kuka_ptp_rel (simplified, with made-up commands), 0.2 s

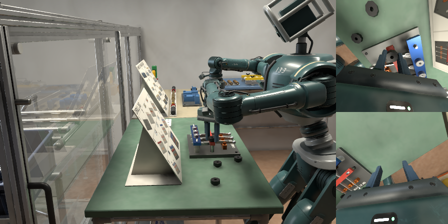R joints 100 96 -90 128 -85 98 57, 301 -400 134, 0 -1 -100, -42 -91 1, 56. L joints 84 16 -87 108 85 -93 -35, 364 -5 76, -1 0 -100, 81 -59 0, 29. Torso joints 377. Base. Camera 505 1224 493, 3 -97 -24, -100 -2 -4

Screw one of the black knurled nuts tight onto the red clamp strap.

R: PTP_REL {A1 -0.06, A2 0.02, A3 -0.07, A4 0.03, A5 -0.08, A6 -0.10, A7 0.00}
L: PTP_REL {A1 0.86, A2 -0.08, A3 -0.99, A4 -0.12, A5 0.60, A6 0.80, A7 -16.87}
L: GRIP(0.5)
